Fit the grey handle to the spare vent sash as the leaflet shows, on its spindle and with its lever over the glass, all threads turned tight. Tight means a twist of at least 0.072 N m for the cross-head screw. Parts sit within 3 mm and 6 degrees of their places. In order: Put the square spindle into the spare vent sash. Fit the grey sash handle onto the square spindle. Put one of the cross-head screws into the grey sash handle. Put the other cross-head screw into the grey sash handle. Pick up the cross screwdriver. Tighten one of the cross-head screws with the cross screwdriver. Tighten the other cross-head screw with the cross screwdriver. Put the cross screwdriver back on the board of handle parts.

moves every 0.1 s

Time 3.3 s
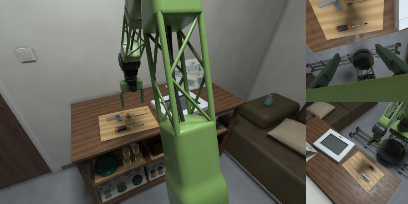C534 R472622426500600500591500542104e505484344

R500500500500500500460
R498504506500500500460
R494511515500500500460
R489521527500501500460
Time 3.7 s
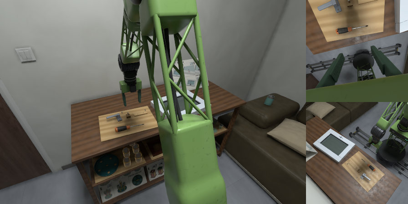C534 R470626431500600500591500542070e504486348

R485528535500502500460
R483533541500502500461
R482535543500502500500
R482536543501502500500
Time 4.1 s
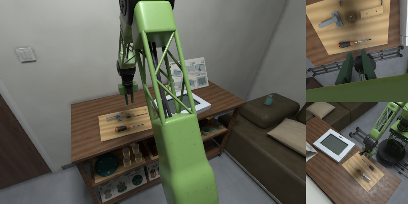C534 R463640449500600499592500539024e496498367

R482538542501502500500
R483539539501502500500
R485539536501502501500
R488537529501502501500
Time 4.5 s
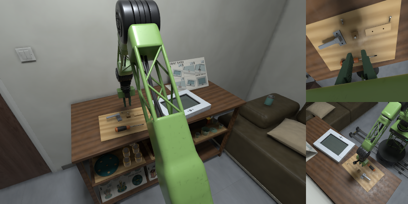C534 R456657465500600500593500536024e488514385

R492534522
R495528513500501500500
R498521505
R499513501
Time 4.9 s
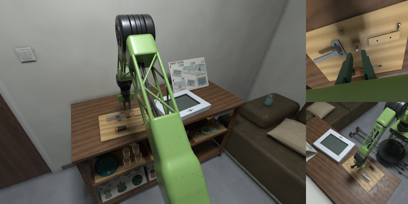C534 R454669470500600499594500535024e485524394

hold
R500501500
hold
hold
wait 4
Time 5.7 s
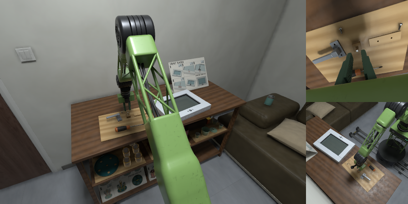C534 R454670470500600500594500535024e485525394

R500507500
R500514500
R500518500
R500516500
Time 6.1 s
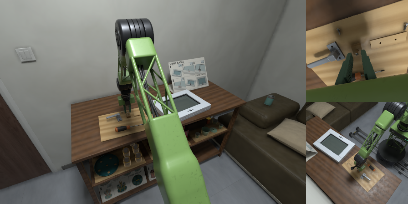C534 R454675470500600500594500535024e484527397

R500513500
R500510500
R500505500
hold
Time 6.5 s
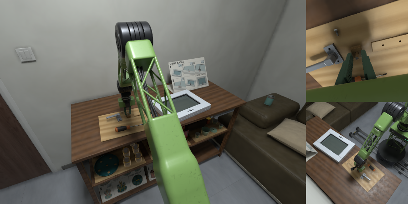C534 R454679470500600500594500535024e483530399

hold
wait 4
R500500500500500500476
hold
hold
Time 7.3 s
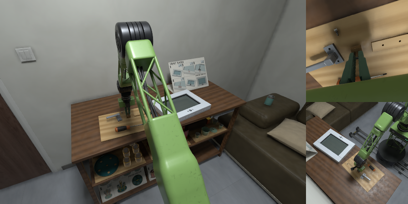C534 R454679470500600500594500535007e483530399

hold
hold
hold
R500494500
